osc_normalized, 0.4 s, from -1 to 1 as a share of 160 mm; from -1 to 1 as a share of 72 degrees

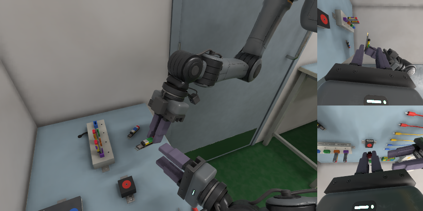R 615 -83 167, 46 14 -88, -27 96 1, 13. L 624 -10 172, 32 -95 0, -17 -5 98, 36. Base. Camera 767 232 547, -36 -71 -61, -90 44 2

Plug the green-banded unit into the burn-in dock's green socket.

[-0.035, 0.016, 0.053, -0.003, -0.010, 0.035, 0.82, 0.000, 0.000, 0.000, 0.000, 0.000, 0.000, 0.23, 0.000, 0.000, 0.000]
